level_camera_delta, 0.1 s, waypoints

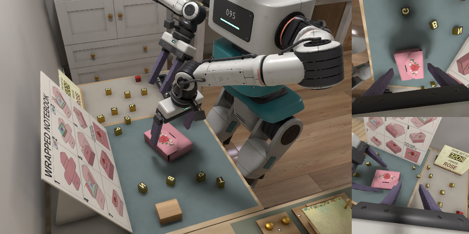R -58 571 897, -45 83 -33, -58 0 81, 60. L -12 655 751, -19 95 24, -79 0 -61, 118. Base. Camera 721, 0 62 79, 100 0 0

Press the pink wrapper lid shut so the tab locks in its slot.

R500501500500500500500 L500526500500500500500 B501500500
